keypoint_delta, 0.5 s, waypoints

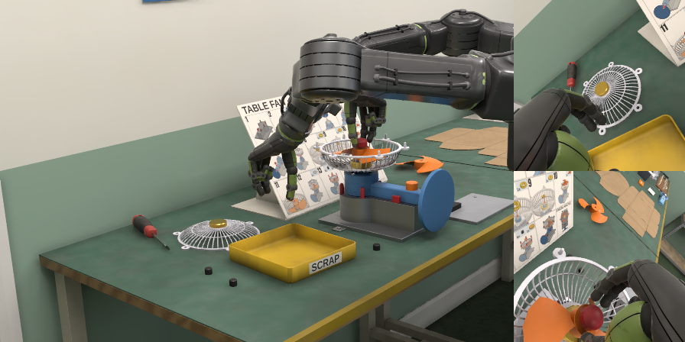R 219 359 1641, 1 100 1, 60 -1 80, 38, tips 15 21 125, 23 73 125, 7 73 126, -10 40 66, -21 39 60. L 20 422 1456, 0 100 1, 73 0 -68, 54, tips 15 -12 124, 24 -81 125, 6 -81 125, -10 -41 66, -21 -39 59. Base. Camera 557, -1 25 97, 100 5 0

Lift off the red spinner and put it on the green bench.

R499503500508499509493499490t500506500i500495500m500493500r500500499l500500500 L500500500503500497497500503t500501500i500499500m500500500r500500500l500500500 B500500500
